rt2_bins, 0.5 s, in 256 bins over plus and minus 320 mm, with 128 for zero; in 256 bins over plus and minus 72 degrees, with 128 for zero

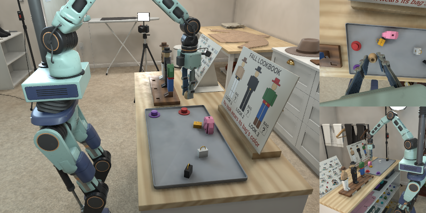R 545 -74 157, 1 0 -100, 33 -95 0, 31. Base. Camera 319 -1039 586, 9 89 -45, 99 -11 -2

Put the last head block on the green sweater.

0 122 173 155 128 128 128 212 128 128 128
